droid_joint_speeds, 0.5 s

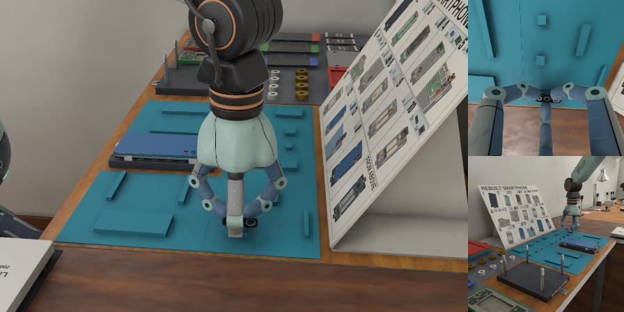R joints 24 36 85 6 49 -2, 498 -233 17, 0 0 -100, 90 -43 0, 19, tips 0 -18 132, 15 8 132, -15 8 133. Torso joints 155. Base. Camera 559 -768 399, -11 87 -47, 99 12 0

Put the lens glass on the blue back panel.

[-0.05, -0.10, 0.14, -0.01, -0.05, 0.05, 0.97, 0.000, 0.000, 0.000, 0.000, 0.000, 0.000, 0.000, 0.000, 0.000, 0.000, 0.000, 0.000, 0.000]
